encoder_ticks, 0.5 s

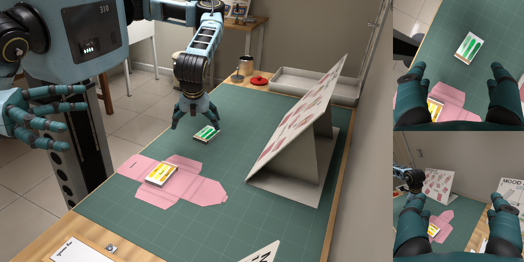R joints -26 13 60 144 -77 74 -129, 358 -322 306, 83 55 -14, 55 -84 -3, 112, tips 19 -66 131, 19 66 131, -19 66 131, -19 -66 131. L joints 85 12 -99 89 -90 102 102, 400 56 101, -16 36 -92, 91 41 0, 112, tips 19 66 131, 19 -66 131, -19 -66 131, -19 66 131. Torso joints 681. Base. Camera 757 -598 552, -40 74 -55, 88 47 -1
1749,2201,2732,3685,1177,2884,578,112,19,-66,131,19,66,131,-19,66,131,-19,-66,131,3020,2181,918,3058,1029,3210,3213,112,19,66,131,19,-66,131,-19,-66,131,-19,66,131,681,0,0,2048

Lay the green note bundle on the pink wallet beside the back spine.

1748,2200,2732,3684,1177,2884,577,112,19,-66,131,19,66,131,-19,66,131,-19,-66,131,3009,2354,946,3099,1114,3167,3499,112,19,66,131,19,-67,131,-19,-67,131,-19,67,131,681,0,0,2048
